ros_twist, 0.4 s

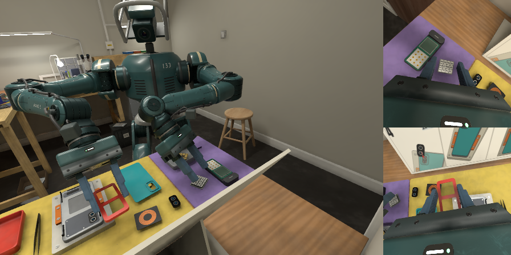R 656 -118 78, 59 32 -74, 47 -88 0, 47. L 574 86 40, 42 49 -76, 76 -65 1, 50. Base. Camera 956 8 360, -89 15 -44, 20 98 -6

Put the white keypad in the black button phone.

right_twist: {linear: {x: 0.000, y: 0.000, z: 0.000}, angular: {x: 0.00, y: 0.00, z: 0.00}}
right_gripper: {position: 0.036}
left_twist: {linear: {x: 0.003, y: -0.001, z: -0.050}, angular: {x: 0.00, y: 0.00, z: 0.00}}
left_gripper: {position: 0.050}
cmd_vel: {linear: {x: 0.000, y: 0.000}, angular: {z: 0.000}}
